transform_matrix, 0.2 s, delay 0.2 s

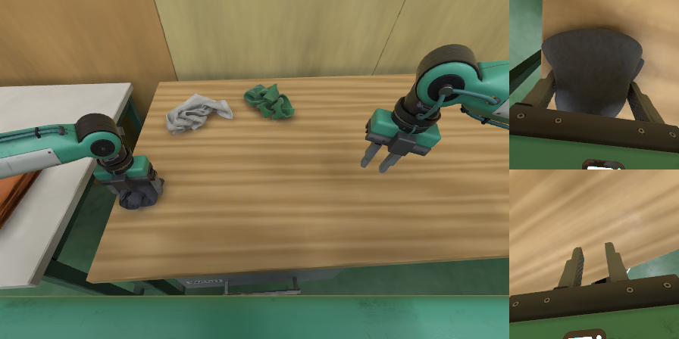R 446 -269 951, 0 8 -100, -32 -95 -8, 30. L 458 312 815, -1 0 -100, 12 -99 0, 91. Base. Head 0 52. Camera 129 0 1338, 61 0 -79, 0 -100 0
right matrix: 0.948 -0.317 -0.002 0.446 -0.316 -0.945 0.084 -0.269 -0.029 -0.079 -0.996 0.951; gripper: 0.030
left matrix: 0.992 0.123 -0.008 0.458 0.123 -0.992 0.000 0.312 -0.008 -0.001 -1.000 0.815; gripper: 0.091
base: 0.000 0.000 0.000
head: -0.001 0.907

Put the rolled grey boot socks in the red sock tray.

right matrix: 0.948 -0.317 -0.002 0.446 -0.316 -0.945 0.085 -0.269 -0.029 -0.080 -0.996 0.951
left matrix: 0.992 0.123 -0.005 0.458 0.123 -0.992 -0.001 0.312 -0.005 0.000 -1.000 0.814; gripper: 0.083
head: -0.003 0.907
